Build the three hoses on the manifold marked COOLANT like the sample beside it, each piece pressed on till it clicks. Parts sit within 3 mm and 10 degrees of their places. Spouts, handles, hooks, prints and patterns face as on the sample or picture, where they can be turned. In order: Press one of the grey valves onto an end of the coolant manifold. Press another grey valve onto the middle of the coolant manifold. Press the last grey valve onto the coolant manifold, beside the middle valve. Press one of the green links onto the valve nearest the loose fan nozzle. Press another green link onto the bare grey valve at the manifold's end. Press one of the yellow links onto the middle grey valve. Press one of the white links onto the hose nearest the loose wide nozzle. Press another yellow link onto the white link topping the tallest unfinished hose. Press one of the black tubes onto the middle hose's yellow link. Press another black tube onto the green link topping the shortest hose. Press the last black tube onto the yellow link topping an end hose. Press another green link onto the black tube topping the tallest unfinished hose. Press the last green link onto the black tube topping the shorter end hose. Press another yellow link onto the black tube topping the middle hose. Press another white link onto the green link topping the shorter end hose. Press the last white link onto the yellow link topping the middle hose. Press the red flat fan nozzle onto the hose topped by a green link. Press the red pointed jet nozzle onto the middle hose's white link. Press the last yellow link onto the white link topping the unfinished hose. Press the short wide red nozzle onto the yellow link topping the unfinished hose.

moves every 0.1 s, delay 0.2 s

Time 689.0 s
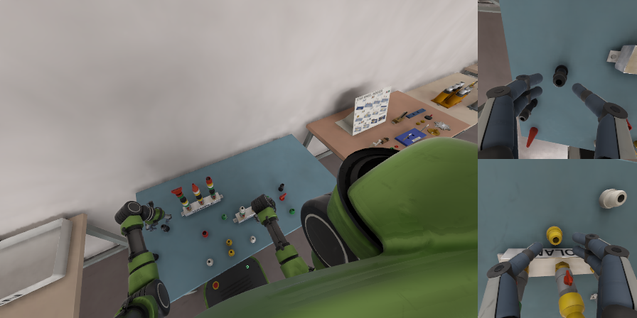C553 R533732326489599492420487441045t500468645i512531646m488531646e553655241 L395723313488599494589513544045t500532646i512469647m488469647e433657237

R500500501 L501500500
hold
hold
L501499499
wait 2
R502509498t500504500i500496500m500496500
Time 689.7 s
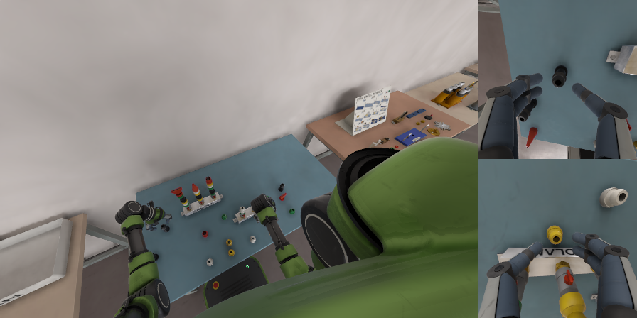C553 R533732327489599492420487441045t500468645i512531646m488531646e553655242 L395724313488599494589513544045t500532646i512469647m488469647e433657237

R503518498t500512500i500488500m500488500
R503522498
R502520499501500500500t500511500i500488500m500488500
R501512499t500510497i500492498m500492498
R501506499t500502500i500498500m500498500
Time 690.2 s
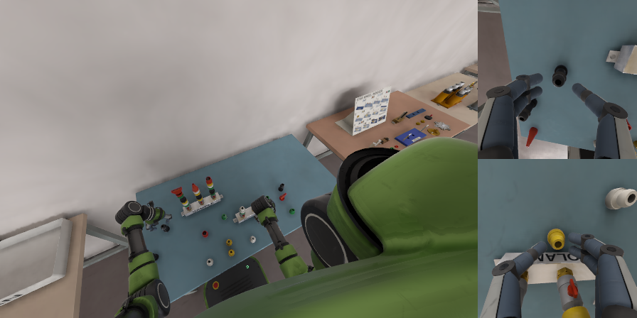C553 R534738326489599492420487442025t500479645i512521646m488521647e553655243 L395724313488599494589513544045t500532646i512469647m488469647e433657237

Rt500506498i500495499m500495499
R501499499t500516493i500487495m500486495
R500489499500498500500t500527486i500478490m500477490
R500476499500497500500t500527485i500478490
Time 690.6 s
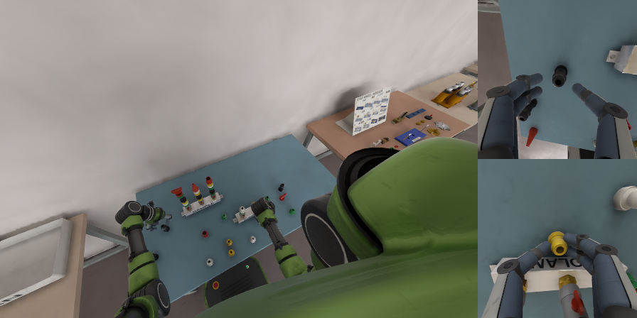C553 R534740326489599493420487441017t500483645i512517646m488517646e553655243 L395724313488599494589513544045t500532646i512469647m488469647e433657237

R500460499500494500500t500525487i500480491
R501451499500492500500t500523488i500480492
R501462499500493500500
hold
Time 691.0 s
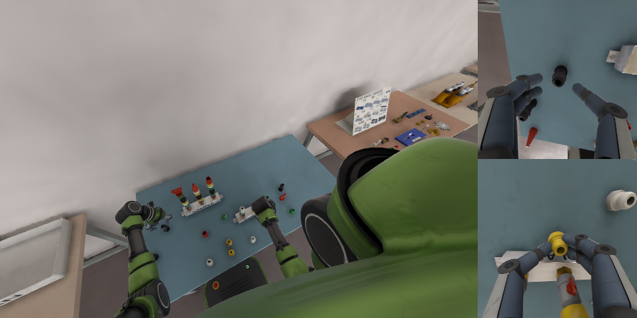C553 R534729326490599492424487437013t500485643i512515645m488517646e554654239 L395724313488599494589513544045t500532646i512469647m488469647e433657237

R500494499
hold
hold
R500489499500499500500t500522489i500481492
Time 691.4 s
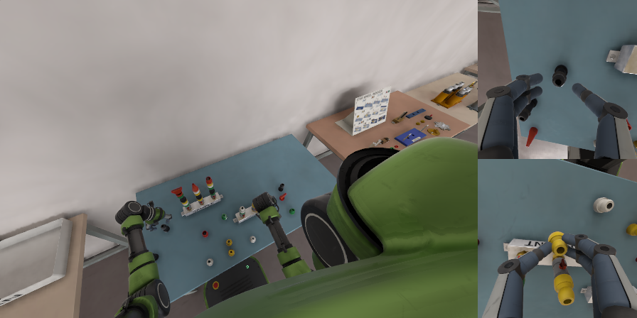C553 R534724326490599492426487434013t500485643i512515646m488517646e554654239 L395724313488599494589513544045t500532646i512469647m488469647e433657237

R499478499500498500500
R495464500500496501500
R489456501500494501500
R478454503500493501500
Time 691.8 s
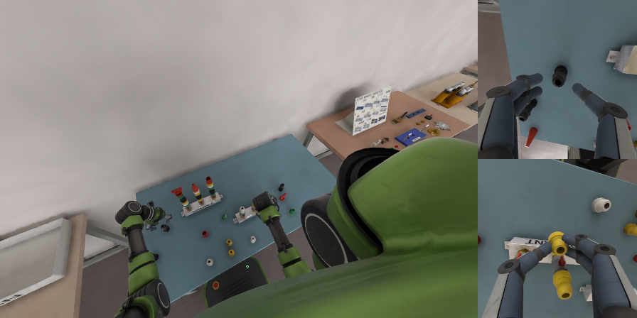C553 R533719326491599491427487433013t500485643i512515645m488517646e554653238 L395724313488599494589513544045t500532646i512469647m488469647e433657237

R467457504500492501500
R457463506500491501500
R452469507500490501500
R453478506500490501500
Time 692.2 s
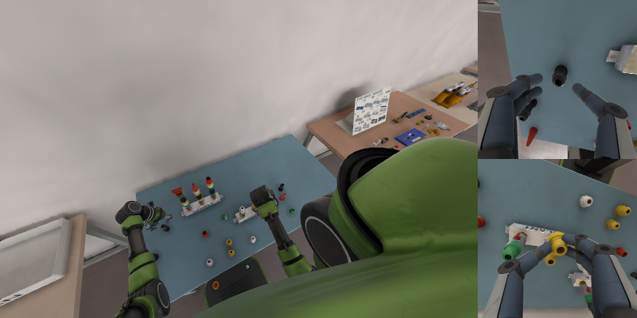C553 R525704328490599491433487427013t500485643i512515645m488517646e556655244 L395724313488599494589513544045t500532646i512469647m488469647e433657237

R458486505500491501500
R468497503500493501500
R479504501500495501500
R490506500
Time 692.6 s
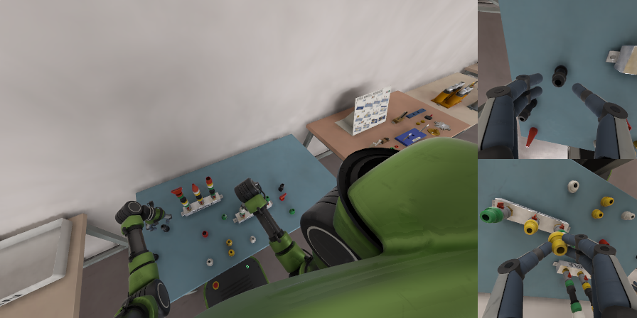C553 R508697330491599490443487419013t500485643i512515645m488516646e554657254 L395724313488599494589513544045t500532646i512469647m488469647e433657237

R496503499
hold
Rt500521490
hold
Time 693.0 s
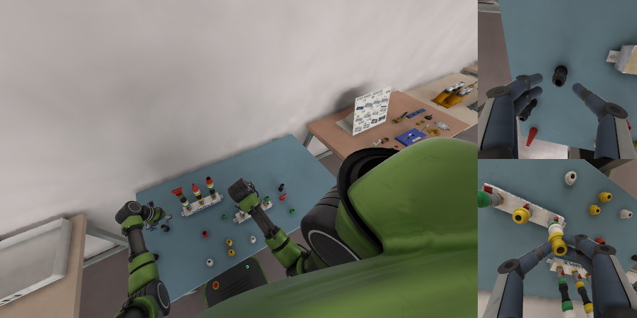C553 R505698330491599490445486418013t500485643i512515645m488516646e554658256 L395724313488599494589513544045t500532646i512469647m488469647e433657237

Rt500526487i500477490m500475488
R501504498t500534478i500470484m500468482
R501508497t500535477i500469483m500467481
R501512497
R500514498
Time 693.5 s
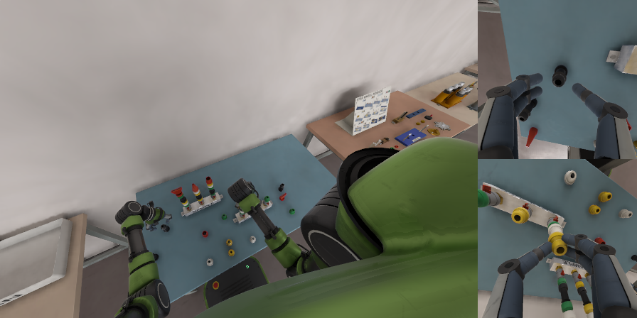C553 R505700330491599490445486418013t500485643i512515645m488516645e554657255 L395724313488599494589513544045t500532646i512469647m488469647e433657237

R501515500
R501516500
R502516501
R502516501
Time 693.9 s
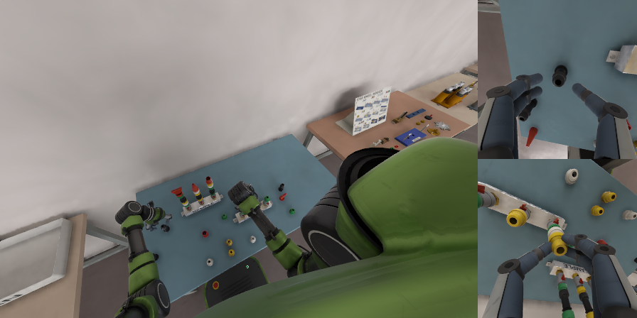C553 R505705330491599490445486418013t500486643i512514645m488516645e555657255 L395724313488599494589513544045t500532646i512469647m488469647e433657237

R502516500t500536475i500470484m500468483
R502515501500500499500
R502512501
R502508501
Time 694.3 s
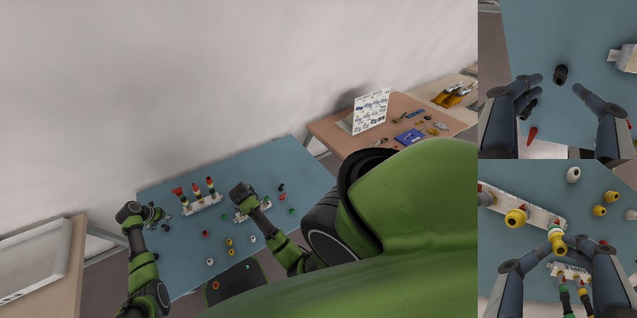C553 R505706332490599490445486417013t500486643i512515645m488517645e554658256 L395724314488599495589513544045t500532646i512469647m488469647e433657239

R501502500
R501498500
R501497500
hold
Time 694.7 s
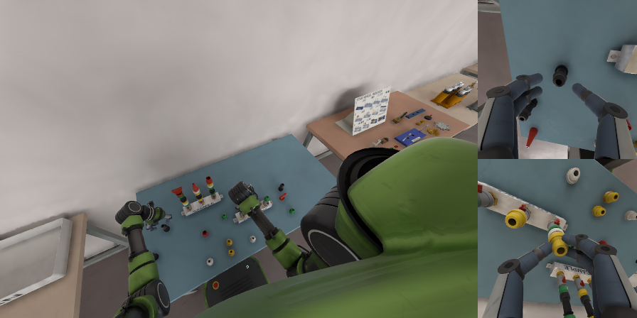C553 R505706330491599489445486418013t500486643i512515645m488517645e554657255 L395724313488599494589513544045t500532646i512469647m488469647e433657237

hold
hold
hold
R501498500t500528484i500476490m500475489 L502510498t500496500i500504500m500505500
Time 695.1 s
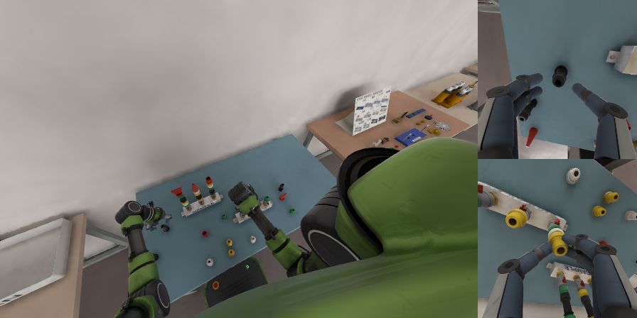C553 R505706330491599489445486418012t500486643i512515645m488516645e555657255 L395723313488599494589513544045t500532646i512469647m488469647e433657237

Rt500510495i500492497m500491497 L503520498t500488500i500512500m500513500
R502489500t500499500i500501500m500501500 L502525498500500501500t500488500i500512500
R506478502t500498500i500502500m500502500 L501521499t500491500i500508500m500508500
R519469507500501500500t500498500i500503500m500503500 L501513499t500488496i500509497m500510497
R534468512500502500500t500496500i500504500m500503500 L501506499t500497500i500503500m500504500
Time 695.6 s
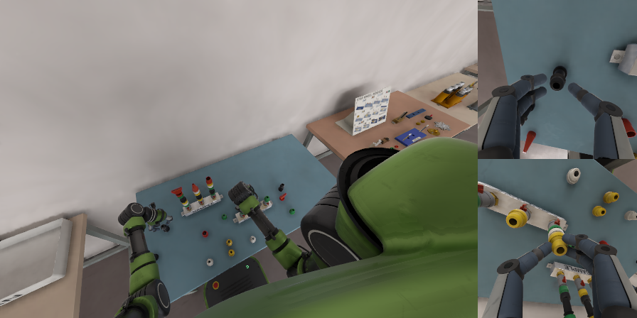C553 R506703331491599490445487418016t500484643i512517645m488519646e554657255 L395731312488599494589514544023t500521646i512480647m488481647e433657237

R548474517t500488502i500512501m500511501 Lt500490496i500508497m500509497
R555478520500502499500t500487502i500511501 L501499499t500480491i500516494m500518493
R559481522500502499500t500489502i500509501m500509501 L503490498t500472484i500522490m500524489
R560483523500503499500i500505501 L508478496t500478489i500517493m500519491
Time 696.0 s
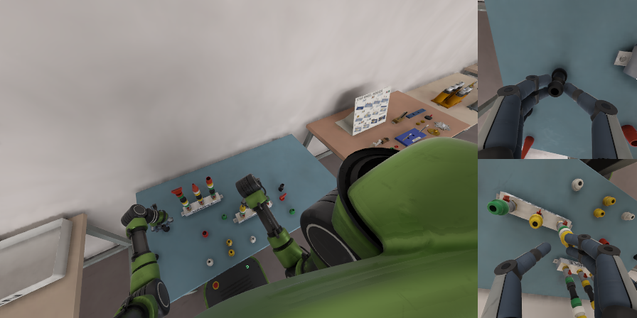C553 R518694335490599490444486419029t500477644i512523646m488524646e551657252 L395732312488599494589514544015t500516644i512484646m488483646e433657237

R561483523500503499500 L521470491t500485494i500512496m500516494
R561483523t500498500i500502500m500501500 L535468486
R562483522500502499500 L548471483t500484493i500513495
R561483522500503498500 L556473482t500481491i500515494m500518492
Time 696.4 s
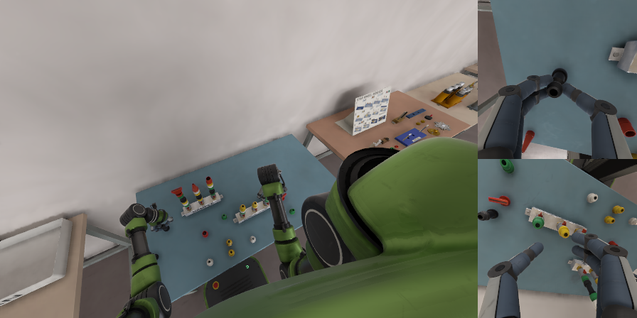C553 R538688343490599489441486421044t500469645i512530647m488530647e546658255 L400725311487599494589514544013t500515643i512485645m488484646e438658231

R555485520 L560476484500501500500t500480491i500516494m500520492
R547487518500502499500 L562477486t500479490i500517493
R535490513 L562477490i500516493
R525492509500501499500 L559478493t500480491i500516494m500519492
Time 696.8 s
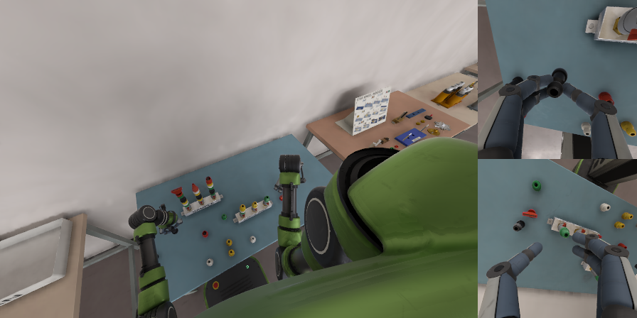C553 R558682351491599489438486422046t500468645i512531646m488531647e543659266 L419716305487599494589514543013t500515643i512485645m488484646e444659220

R514495504 L541484495t500481491i500515494
hold
Lm500518492
Lt500487495i500510496m500514494
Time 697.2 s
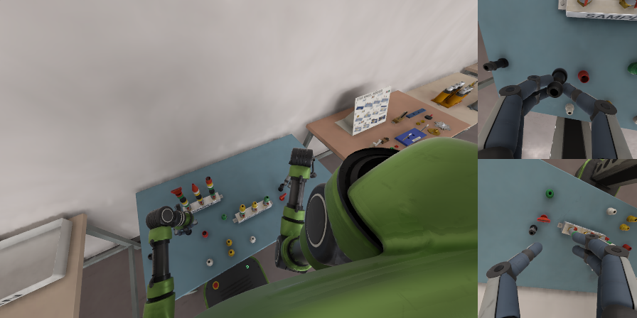C553 R567680355491599489438486423046t500468645i512531646m488531647e544659271 L437709303486599494589515543013t500515643i512485645m488484646e445659214

Lt500488496i500509497m500513495
hold
L501499499
hold
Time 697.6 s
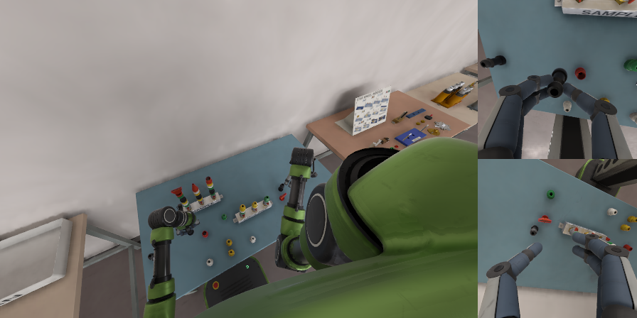C553 R567680355492599489438487423046t500468645i512531646m488531647e544659271 L437709303487599494589514543014t500516644i512485645m488484646e445659214

hold
Lt500488496i500508497m500512496
Lt500489496
Lm500511496
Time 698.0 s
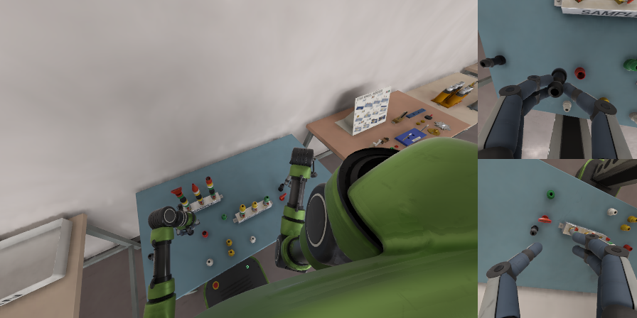C553 R567680355492599489438487423046t500468645i512531646m488531647e544659271 L438709303487599494589514543014t500516644i512485645m488484646e445659214

Li500507498
Lt500490496
L501494500m500510496
L505485502t500491497i500507498
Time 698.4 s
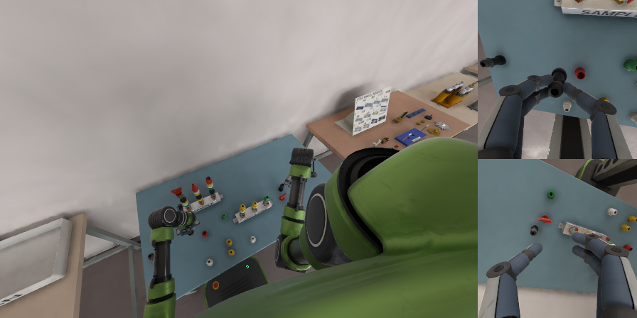C553 R567680355492599489438487423046t500468645i512531646m488531647e544659271 L438709303487599494589514543014t500516644i512485646m488484646e445659214

L513475508501499499500i500506498
L525468514
L537468520500499499500
L547471524t500491497m500509497
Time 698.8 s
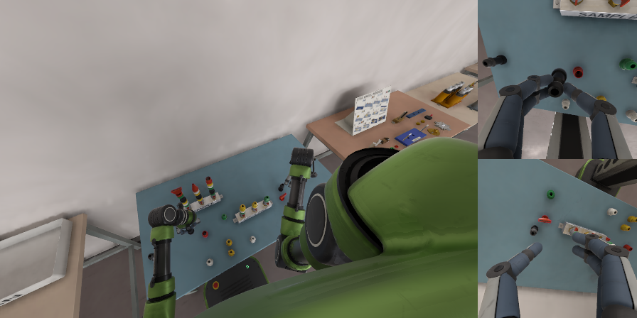C553 R567680355492599489438487423046t500468645i512531646m488531647e544659271 L440703305488599495589513543014t500516645i512485646m488484646e445659216

L553476525500499499500
L556479525t500492497
R500499498 L557481524500499499500
L558482524t500490496m500510496
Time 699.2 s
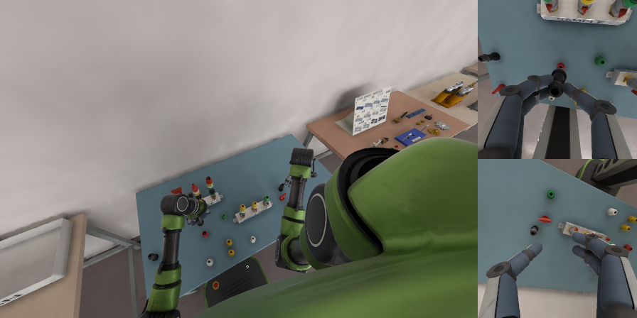C553 R567680355492599489438487423046t500468645i512531646m488531647e544659271 L457694313488599495589513544014t500516645i512485646m488484646e445659227

L558483523500499499500t500489496i500508497m500511496
L559484522t500492497i500505498m500509497
L559485520t500490496i500507497m500510496
L560485520501500499500t500492497i500505498m500509497
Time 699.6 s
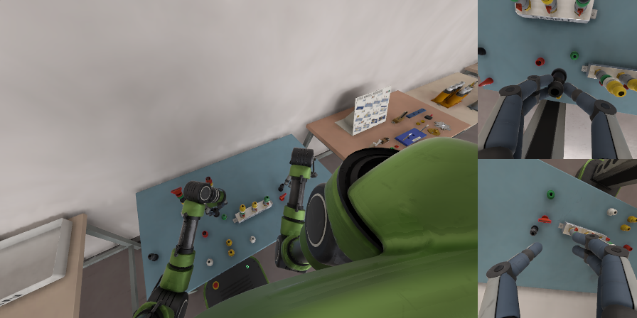C553 R567680354492599489438487423046t500468645i512531646m488531647e544659270 L477688322488599494588513545014t500516644i512485646m488484646e449657239

L560487519t500490496i500507497m500510496
L560489519t500488495i500509497m500512495
L559496519501501498500t500485494i500510496m500514495
L559505519i500511496
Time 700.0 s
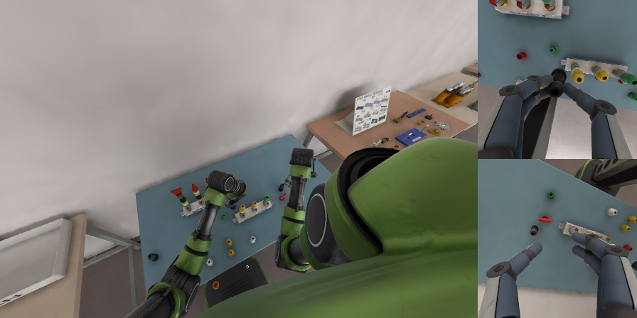C553 R567680354492599489438487423046t500468645i512531646m488531647e544659270 L498683329489599494588513545014t500516644i512485645m488484646e458653251

L550517516
L537527512m500514494
L522531507500501499500i500510496
L511528503
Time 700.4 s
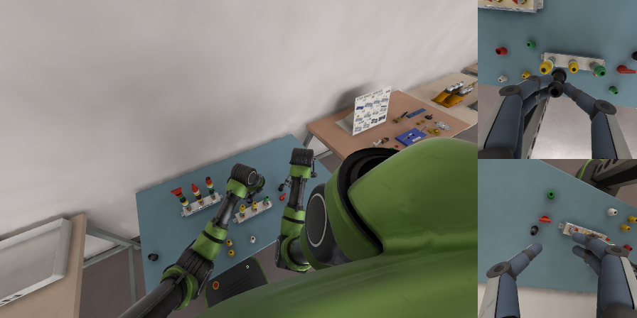C553 R567680354492599489438486423046t500468645i512531646m488531647e544659270 L519687337490599494589512545013t500515644i512486645m488484646e466647258

L504519500
L500510499501500499500
Lt500491497i500506498m500510497
hold
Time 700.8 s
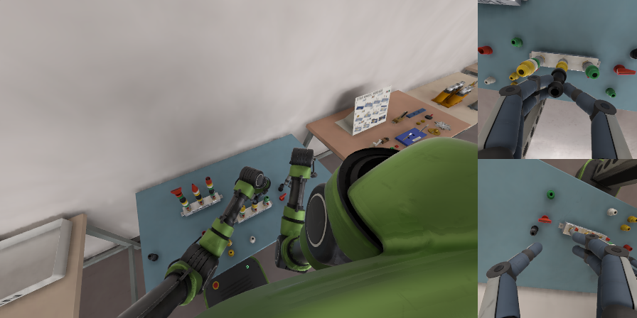C553 R567680354492599489438487423046t500468645i512531646m488531647e544659270 L522695338490599494589511544013t500515644i512486645m488484646e468647259

hold
hold
hold
L499499498
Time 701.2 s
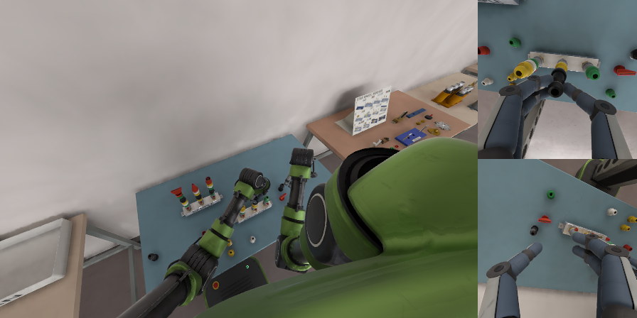C553 R567680354492599489438486423046t500468645i512531646m488531647e544659270 L522695338491599495589511544014t500516645i512485645m488484646e467647259

Lt500492497i500505499m500509497
hold
Li500505498
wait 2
L500503500501500501500t500485494i500510496m500514494
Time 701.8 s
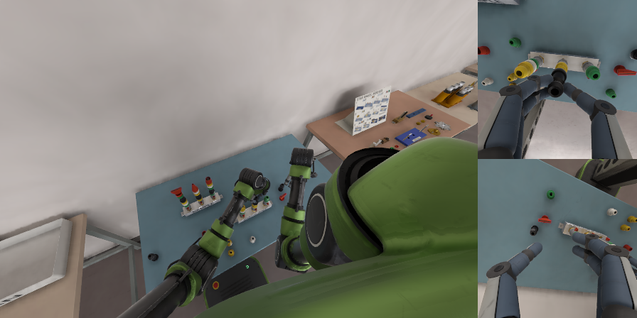C553 R567680354492599489438486423046t500468645i512531646m488531647e544659270 L522695338491599495589511544014t500516645i512485646m488484646e467647259

L501508500t500476487i500518492m500522490
L501512500t500473485i500521491m500524489
L500514499t500473485i500521491m500525488
L500515499t500474486
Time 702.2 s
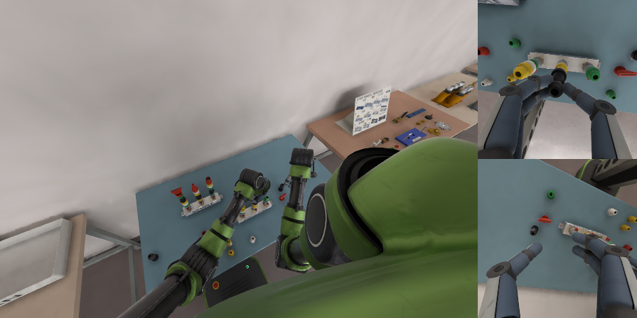C553 R567680354492599489438486423046t500468645i512531646m488531647e544659270 L522697338490599495589511544012t500515644i512486645m488484646e467647259

L500516498
L500518498
L500519498
L499518497t500473485i500522489m500527487
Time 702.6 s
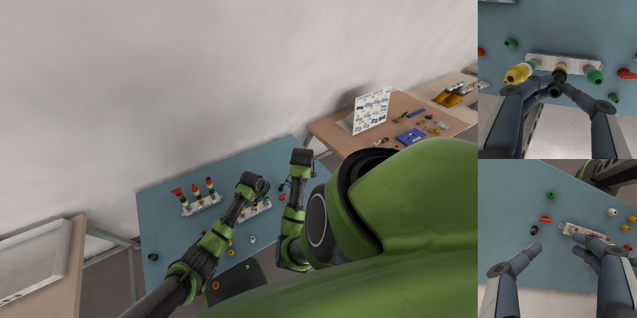C553 R567680354492599489438487423046t500468645i512531646m488531647e544659270 L522703338490599496589511544011t500514643i512486645m488484646e468647259

L498517497t500470481i500526487m500529486
L497512496t500468479i500528485m500532484
L497506496t500467478i500530484m500533483
L498500497
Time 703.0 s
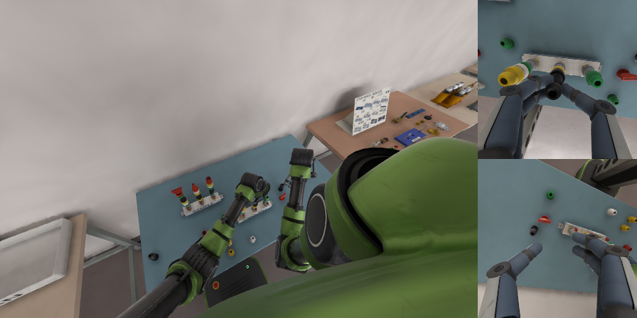C553 R567680355492599490438487423046t500468645i512531646m488531647e544659272 L523704340490599496589510544009t500511641i512486645m488483645e468647261

L498495497
L498494497
hold
L499496497t500472483i500527487m500531485
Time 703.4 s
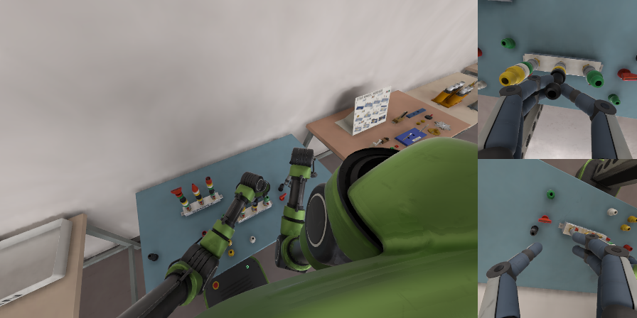C553 R567680354492599489438486423046t500468645i512531646m488531647e544659270 L522703338489599495589512544009t500511641i512486645m488483646e467647259

Lt500476488i500523490m500527488
Lt500478489i500521491m500526489
L500498499t500477488i500522490
L500493499
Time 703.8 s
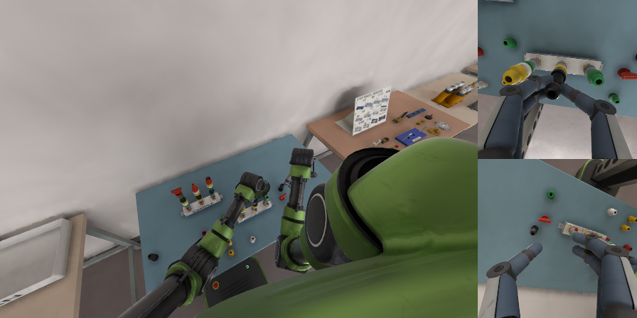C553 R567679354492599489438487423046t500468645i512531646m488531647e544659270 L522702338490599496589511544010t500512642i512486645m488483646e468647259

L500486499
L499481499
L499481498
L499486498
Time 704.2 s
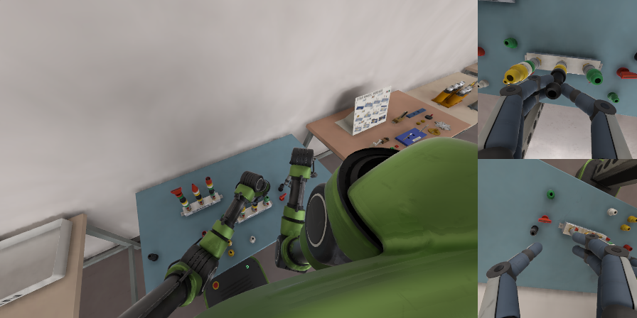C553 R567680354492599489438486423046t500468645i512531646m488531647e544659270 L522700338490599496589511544010t500512642i512486645m488483647e468647259

hold
hold
hold
L501506501498500501500
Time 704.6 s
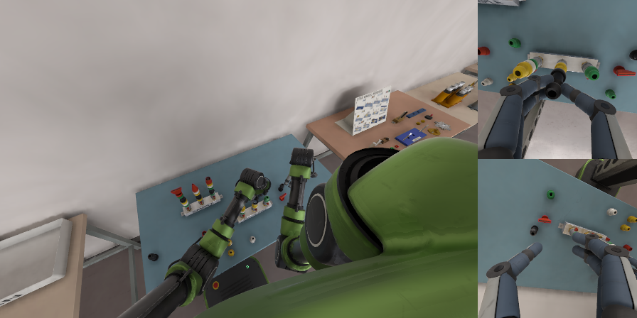C553 R567680354492599489438486423046t500468645i512531646m488531647e544659270 L522695338490599496589511544010t500512642i512486645m488483647e468647259

L501513502497500501500
L501516501497500501500
L500516500
L500516499
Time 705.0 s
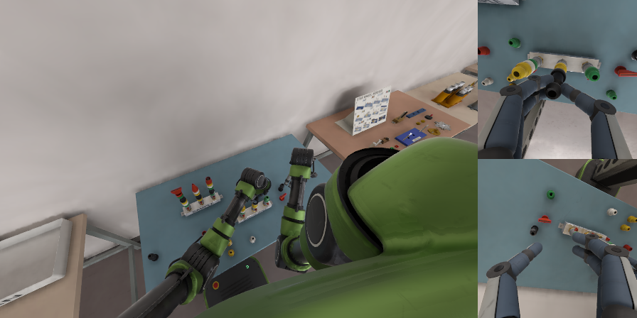C553 R567680354492599489438487423046t500468645i512531646m488531647e544659270 L523698339489599493589513544010t500512642i512486645m488483647e469646261

L500516498
L500518498
L500519498
L499521497t500474485i500525488m500529486
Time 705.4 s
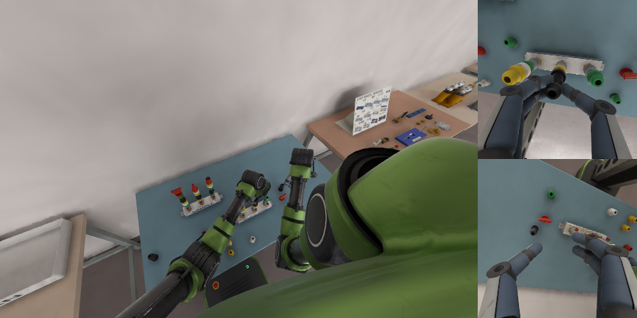C553 R567680354492599489438486423046t500468645i512531646m488531647e544659270 L523704339489599492589514544010t500511642i512486645m488483646e469645261

L499521497t500471481i500527486m500531484
L498516497t500468479i500530484m500534482
L498510497
L498503497t500470480m500535483
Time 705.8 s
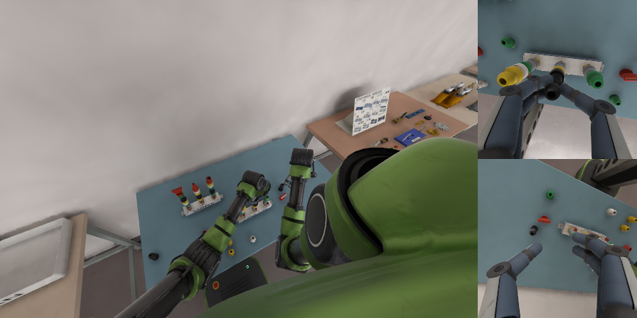C553 R567680355492599490438487423046t500468645i512531646m488531647e545659272 L524705341488599493589514544009t500509640i512485645m488482645e470645264

L499497497
L499496497
hold
Lt500471481i500529485m500533483
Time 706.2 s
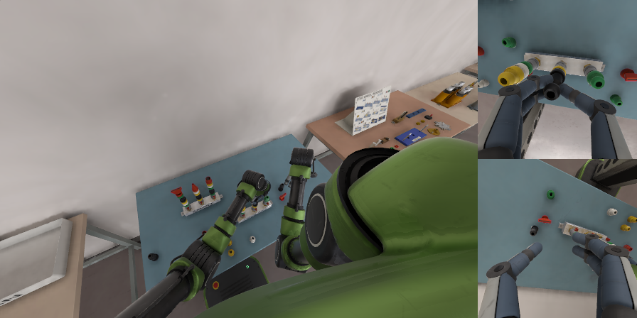C553 R567680354492599489438486423046t500468645i512531646m488531647e544659270 L523704339488599492589515544009t500510640i512485645m488482646e469645261

Lt500475486i500525489m500529487
Lt500473484i500526487m500530485
R499501499 Lt500478488i500521491m500525490
R500509504 L500499499t500492496i500507497m500509497
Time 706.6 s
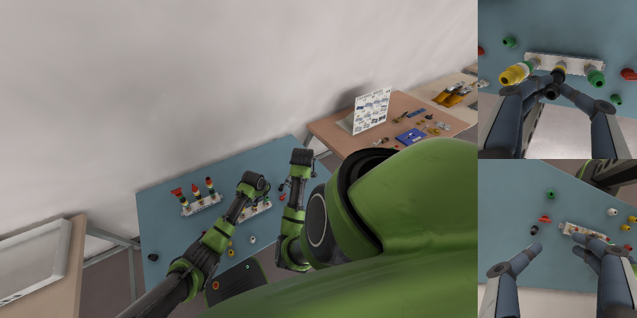C553 R567679354492599489438486423046t500468645i512531646m488531647e544659270 L523704338488599492589514544009t500510641i512486645m488483646e469646261

R501520509 L500498499t500500499i500499500m500499500
R502533515 L499490499t500502500i500498500m500498500
R503543519 L497478498t500502500i500497500m500497500
R504550523 L490465494500501500500t500503500i500497499m500497499
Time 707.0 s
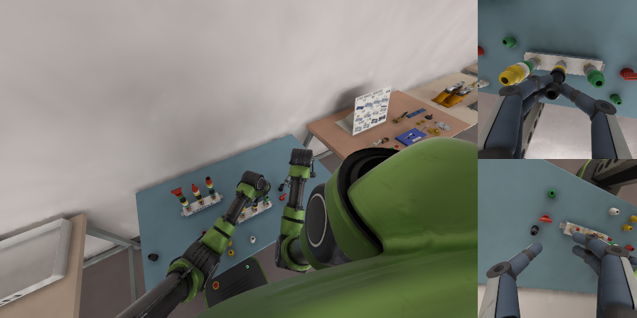C553 R567686357492599489438486423046t500468645i512531646m488531647e544659271 L523703339488599492589514544014t500513641i512483646m488480647e469646261

R504554525501500500500 L479461489t500514502i500487500m500490499
R504555526 L463471483500502501500t500515503
R504555525 L450484478t500513503i500490501
R503550523 L443497475t500507502m500497500
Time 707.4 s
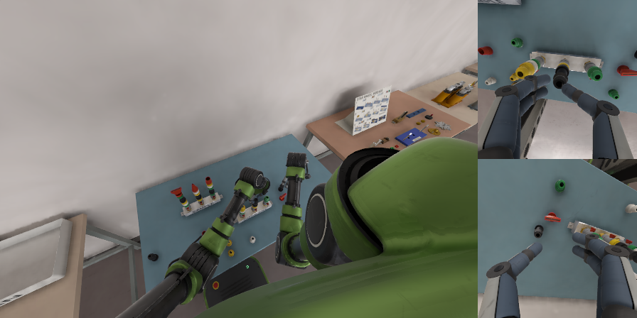C553 R568702365491599489438486423046t500468645i512531646m488531647e545659275 L519693337489599493589513543029t500521643i512476646m488474646e465648258

R503543520 L441506475500501500500t500504501
R503532515 L441511475
R502523510 L442513475
R501512505 L442514475500500501500
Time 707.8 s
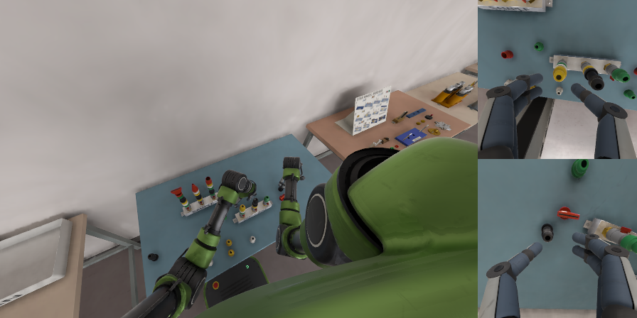C553 R570720374491599489438486423046t500468645i512531646m488531647e546658282 L497692328489599493590513541045t500531645i512470647m488469646e455654246

R500505501 L442514475500499501500
L442514475
L441513475500498501500
L441513475500498501500
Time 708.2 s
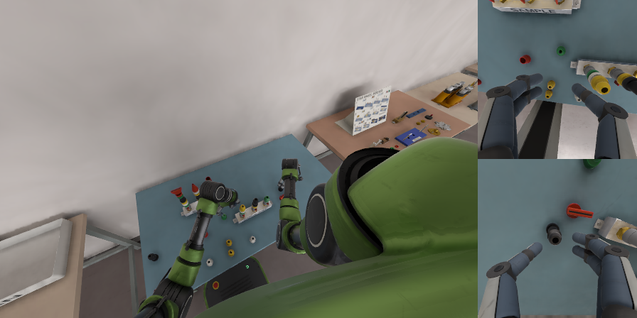C553 R570724376491599489438486423046t500468645i512531646m488531647e547657283 L477697320489599494590513542045t500531645i512470647m488469646e447658233

L442513476500497501500
L442514476500497500500
L442514475500497500500
L442514474500497501500
